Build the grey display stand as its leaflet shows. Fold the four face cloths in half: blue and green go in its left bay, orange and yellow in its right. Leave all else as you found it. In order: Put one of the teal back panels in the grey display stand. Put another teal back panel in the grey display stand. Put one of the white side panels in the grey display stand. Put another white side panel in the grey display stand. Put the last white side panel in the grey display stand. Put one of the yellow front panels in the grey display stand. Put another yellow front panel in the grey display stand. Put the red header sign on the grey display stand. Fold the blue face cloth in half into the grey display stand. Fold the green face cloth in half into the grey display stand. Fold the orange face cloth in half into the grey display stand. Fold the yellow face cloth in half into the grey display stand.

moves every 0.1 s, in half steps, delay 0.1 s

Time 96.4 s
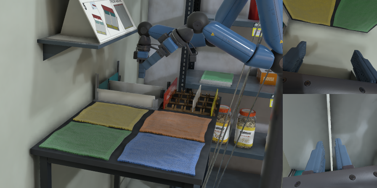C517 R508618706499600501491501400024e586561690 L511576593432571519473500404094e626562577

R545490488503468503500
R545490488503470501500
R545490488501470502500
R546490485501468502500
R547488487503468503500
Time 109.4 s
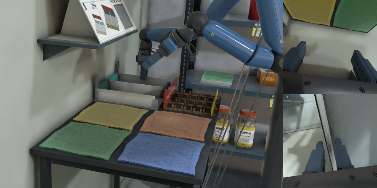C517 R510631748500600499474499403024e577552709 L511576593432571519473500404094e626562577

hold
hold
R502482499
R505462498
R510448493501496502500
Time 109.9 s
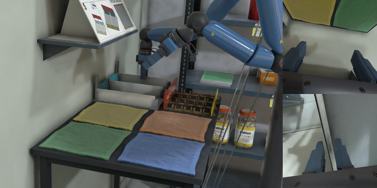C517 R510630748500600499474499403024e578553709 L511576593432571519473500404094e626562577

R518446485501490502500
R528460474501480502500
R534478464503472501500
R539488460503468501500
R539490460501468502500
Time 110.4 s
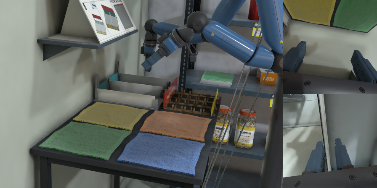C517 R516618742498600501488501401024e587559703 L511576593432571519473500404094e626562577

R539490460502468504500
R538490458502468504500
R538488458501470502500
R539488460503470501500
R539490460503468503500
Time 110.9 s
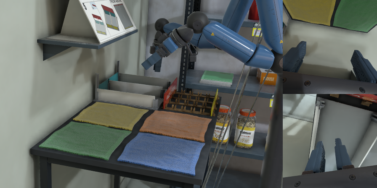C517 R527615731495600502519503402024e601565694 L511576593432571519473500404094e626562577

R538490458502468504500
R539492456501468502500
R542494452501468502500
R545496449500470500500
R547500443501470497500
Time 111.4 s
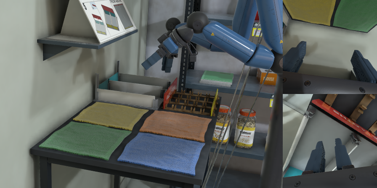C517 R538613719492600502548506412024e615568686 L511576593432571519473500404094e626562577

R549502438501468497500
R550504435500468496500
R551506435500470496500
R551506435500470496500
R551506435498468496500
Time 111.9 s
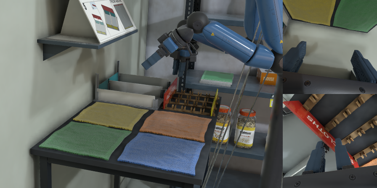C517 R552613702494600501572505430024e631567680 L511576593432571519473500404094e626562577

R551506435498468496500
R552506432499468498500
R552506432501468497500
R551506435500468496500
R550508435498470496500
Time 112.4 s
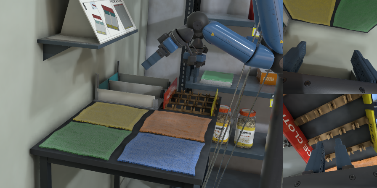C517 R567615684497600501590503456024e648564683 L511576593432571519473500404094e626562577

R552516441498476496500
R555524446498482496500
R556534450
R556538454
R547534468
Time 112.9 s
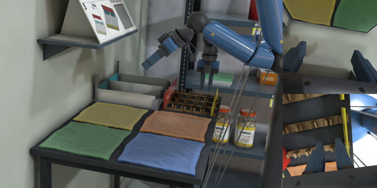C517 R582620668500600500597500475024e657560697 L511576593432571519473500404094e626562577

R532526479
R517514488
hold
R499500498500500500500
hold
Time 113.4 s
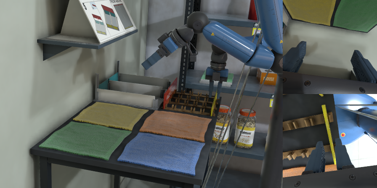C517 R590626663500600500597500474024e657558706 L511576593432571519473500404094e626562577

hold
R500506500
R500512500
R500518500
R502524499
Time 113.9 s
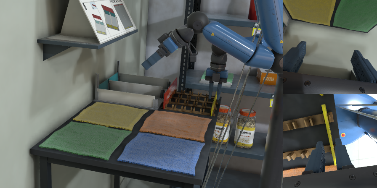C517 R590627663500600500597500474024e656558705 L511576593432571519473500404094e626562577

R502528499
R502526499500498500500
R500520500
R500516500
R500508500
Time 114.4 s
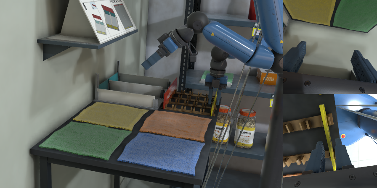C517 R590634663500600500597500475024e655558705 L511576593432571519473500404094e626562577

hold
hold
R500500500500500500494
hold
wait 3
R500498500500500500494
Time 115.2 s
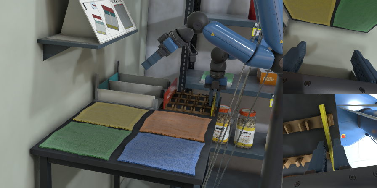C517 R590635663500600500597500475018e655559705 L511576593432571519473500404094e626562577

hold
R501500502500500500496
hold
R502500499500500500497
hold
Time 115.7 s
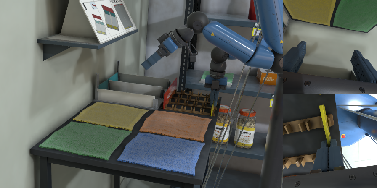C517 R590635663500600500597500475006e656559705 L511576593432571519473500404094e626562577

R500500500
hold
hold
R500486500500500500504
R500468500
R496454500
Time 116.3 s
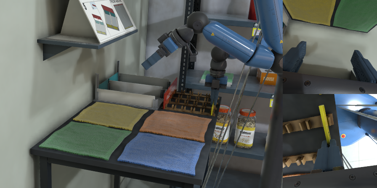C517 R590633663500600500597500475004e656558705 L511576593432571519473500404094e626562577

R488448503
R473454508
R455464512
R445472514
R439476517
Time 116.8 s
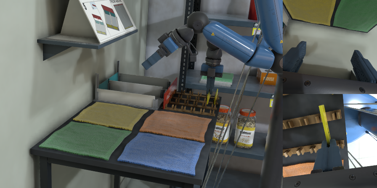C517 R582621665500600499597500475004e656560700 L511576593432570519473500404094e626562577

R438478518
R438480518
R439478517
R439478517
R439480517
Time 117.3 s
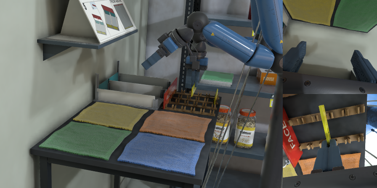C517 R565615669500600500597500475004e644565689 L511576593432571519473500404094e626562577

R439482517
R438486518
R436492518498500501500
R436496518
R438498518498500501500
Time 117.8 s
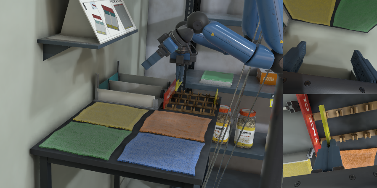C517 R548612674500600499597500475004e628568684 L511576593432571519473500404094e626562577

R436500518
R438502518498500501500
R448512515496500502500
R459524512
R477532506497500503500
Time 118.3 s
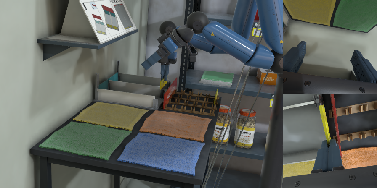C517 R532614679500600496597499475004e612568683 L511576593432571519473500404094e626562577

R489530501
R500518500498500501500
R502504499
hold
hold
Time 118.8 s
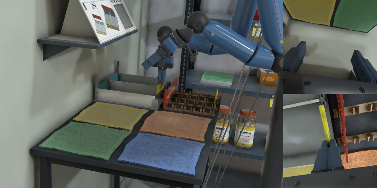C517 R529619679499600495597500475004e610567683 L511576593432571519473500404094e626562577

R498508501498502501500
R498518501
R501520502498500501500
R501518502498500501500
R500514500
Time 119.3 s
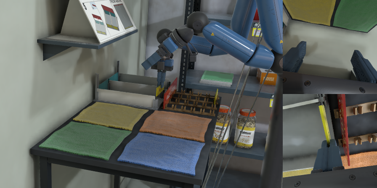C517 R529623679498600493597500475004e610567683 L511576593432571519473500404094e626562577

R500510500
R501506502
R502504505
R502504504504500498500
R500506500508500498500
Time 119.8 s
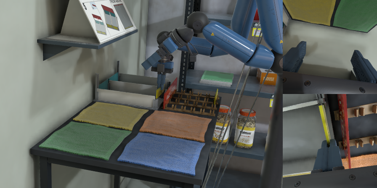C517 R529625680498600493597500474004e611567683 L511576593432571519473500404094e626562577

R499508498510500498500
R499510498508500498500
R499510498504500498500
R499508498
R500504500
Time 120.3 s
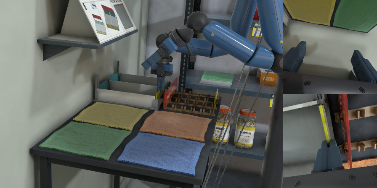C517 R529628679500600500597500474004e609567683 L511576593432571519473500404094e626562577

hold
hold
hold
R501508497
R501516497
R500520500
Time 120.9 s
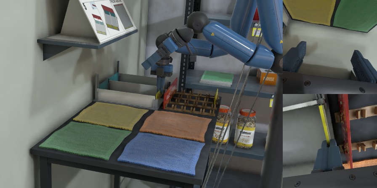C517 R529629679500600500597500474004e609567683 L511576593432571519473500404094e626562577

R500520500
R500516500
R500514500
R500512500
R500510500
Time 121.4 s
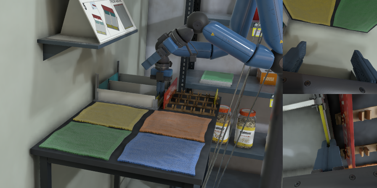C517 R529634679500600500597500474004e609567683 L511576593432571519473500404094e626562577

R500508500
R500510500
hold
R500512500
hold
hold
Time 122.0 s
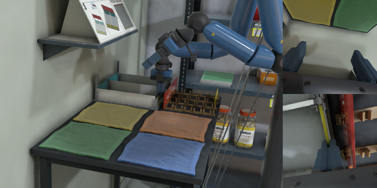C517 R529634679500600500597500474004e608567683 L511576593432570519473500404094e626562577

R500508500500500500512
R500504500
R500502500
hold
hold
hold
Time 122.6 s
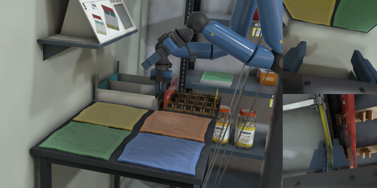C517 R529635679500600500597500474016e609567683 L511576593432571519473500404094e626562577

hold
hold
hold
R500482500
R500460500
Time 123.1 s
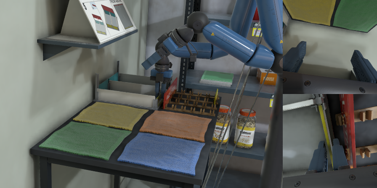C517 R529634679500600500597500474016e609567683 L511576593432571519473500404094e626562577

R502440499
R503428501
R511430504
R521440508
R541466517
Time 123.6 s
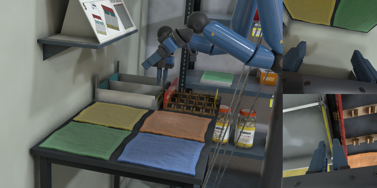C517 R531617680500600500597500474016e610567683 L511576593432571519473500404094e626562577

R560490525500500500508
R573502530
R576504531
R578506530
R576506531
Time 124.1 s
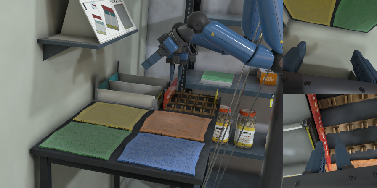C517 R549615687499600499597501474024e626568683 L511576593432571519473500404094e626562577

R575508529504500498500
R576508527505500498500
R578510526507500497500
R580512525509500496500
R582512524512500497500
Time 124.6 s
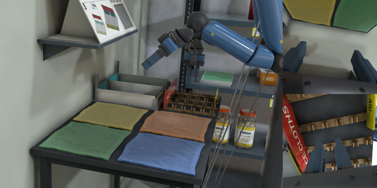C517 R570617695501600503597500474024e646565678 L511576593432571519473500404094e626562577

R582510524512500497500
R579510523512500497500
R577512524512500497500
R574518521510500498500
R566526514507500497500
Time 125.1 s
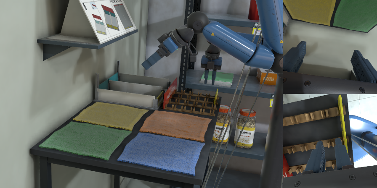C517 R592621702503599514597500474024e664556669 L511576593432570519473500404094e626562577

R545532506505500498500
R522532501
R509520500
hold
R500500500
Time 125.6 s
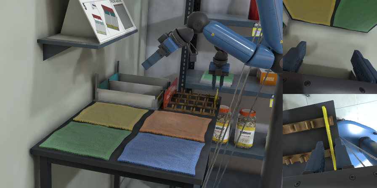C517 R601627703505598517597500474024e669552662 L511576593432571519473500404094e626562577

hold
R500500500
R500506500
R500516500
R501524502
R499530503
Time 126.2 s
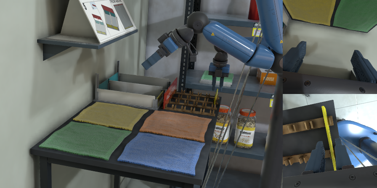C517 R601629703505598517597500474024e669552662 L511576593432570519473500404094e626562577

R498526501
R500518500
hold
hold
R500500500
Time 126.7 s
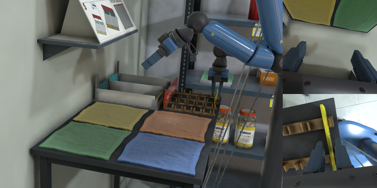C517 R601635704505598517597500474024e667553662 L511576593432571519473500404094e626562577

hold
R500500500500500500494
hold
hold
R500500500500500500494
hold
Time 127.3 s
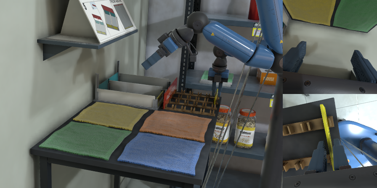C517 R601635704505598517597500474012e667553662 L511576593432571519473500404094e626562577

R500500500500500500496
hold
R500498500500500500497
hold
hold
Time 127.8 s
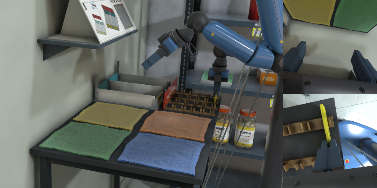C517 R601635704505598517597500474004e667553662 L511576593432571519473500404094e626562577

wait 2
R500486500500500500504
R500470500
R496454502
R488448503
R472454506
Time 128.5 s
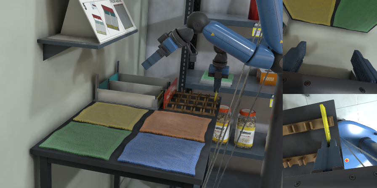C517 R600629704504598517597500474004e668552661 L511576593432571519473500404094e626562577

R455464512
R446472516
R439478517
R439478515
R439478515
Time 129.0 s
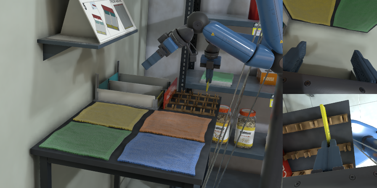C517 R588619707505598517597500474004e660558668 L511576593432571519473500404094e626562577

R439478515
R439478517
R439478517
R437482516
R435488517
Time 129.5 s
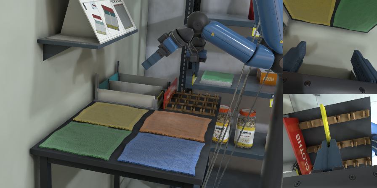C517 R571613711505598517597500474004e643565675 L511576593432570519473500404094e626562577

R437492516498500501500
R437496516
R437500516498500501500
R435500517
R437500516497500503500
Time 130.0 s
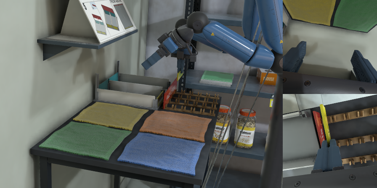C517 R553611715505599516597499474004e625568682 L511576593432571519473500404094e626562577

R447512513
R458524510496500502500
R476530505496500502500
R490530502496500502500
R498518501
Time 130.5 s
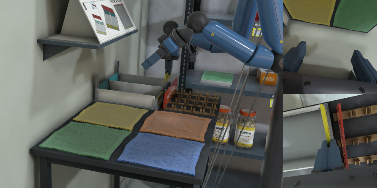C517 R540616719503599513597500474004e613568686 L511576593432571519473500404094e626562577

hold
R502500499
hold
hold
R500508500498500501500
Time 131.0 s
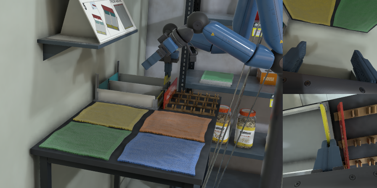C517 R540619719503599512597500474004e613568686 L511576593432571519473500404094e626562577

R499518498
R500520500498500501500
R500518500
R500516500
R500512500
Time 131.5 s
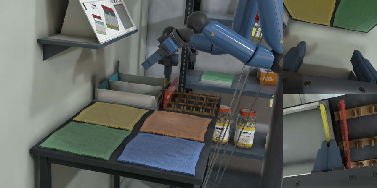C517 R540623719502599510597500474004e614568686 L511576593432571519473500404094e626562577

R502506504
R502502505
R502504504504500498500
R500506500507500497500
R499508498510500498500
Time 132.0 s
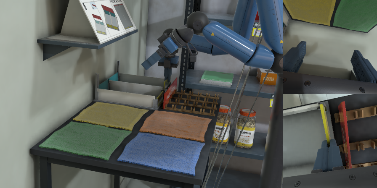C517 R540625719503599512597500475004e614568686 L511576593432571519473500404094e626562577

R498510496508500498500
R501510497
R500508500
R500504500
hold
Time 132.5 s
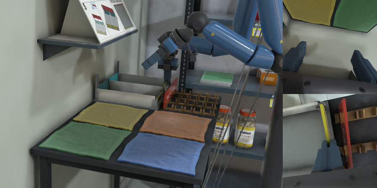C517 R540628719504599517597500475004e614568685 L511576593432571519473500404094e626562577

hold
R500508500
R500516500
R500518500
R502518499
R500518500
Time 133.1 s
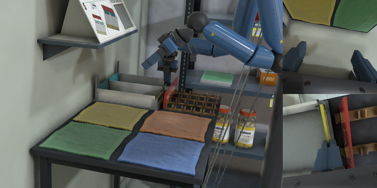C517 R540631719504599517597500475004e613568685 L511576593432571519473500404094e626562577

R500516500
R500512500
R500510500
R500508500
R502510499
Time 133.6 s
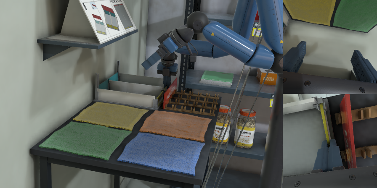C517 R540634719504598517597500475004e613568686 L511576593432570519473500404094e626562577

hold
hold
R502506499499500498512
R502504499
R502502499
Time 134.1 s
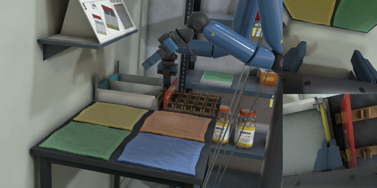C517 R540634719504598517597500475004e613568686 L511576593432570519473500404094e626562577

R502500499
hold
hold
hold
hold
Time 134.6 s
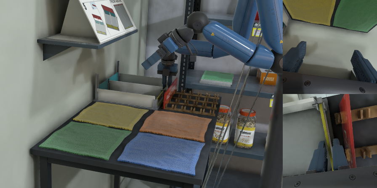C517 R540634719505599517597500475016e613568686 L511576593432571519473500404094e626562577

hold
hold
R500486500
R500470500
R500456500
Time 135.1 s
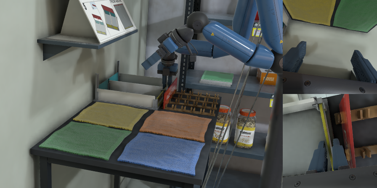C517 R540633719505599517597500475016e613568686 L511576593432571519473500404094e626562577

R500444500
R501442497
R501446493500500500506
R506462475494500501500
R511478457488500503500
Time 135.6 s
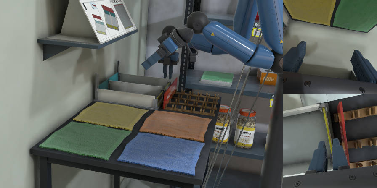C517 R540619718504599517597500475016e614568685 L511576593432571519473500404094e626562577

R514490445485500505500
R516496440484500503500
R515502441486500502500
R510508445486500504500
R502516457
